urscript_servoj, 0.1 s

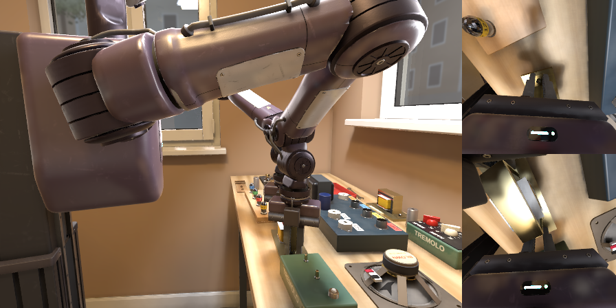R joints 106 23 -121 109 -63 7 124, 424 -79 23, 0 0 -100, 76 -65 0, 15. L joints 108 11 -124 95 -59 14 42, 468 37 23, 0 1 -100, 76 -65 0, 15. Torso joints 685. Base. Camera 120 -562 338, 30 94 -15, 95 -31 -2
servoj([1.8560, 0.3998, -2.1033, 1.8939, -1.0930, 0.1168, 2.1597]) # right
rq_move(220) # right
servoj([1.8820, 0.1981, -2.1611, 1.6625, -1.0252, 0.2511, 0.7334]) # left
rq_move(221) # left
set_torso([0.685])
set_base([0.000, 0.000, 0.0000])

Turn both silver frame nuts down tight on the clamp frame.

servoj([1.9049, 0.3766, -2.1618, 1.8953, -1.0366, 0.1511, 1.7338]) # right
rq_move(200) # right
servoj([1.8305, 0.2362, -2.0912, 1.6650, -1.0956, 0.2026, 1.1437]) # left
rq_move(200) # left
set_base([0.000, 0.000, -0.0002])
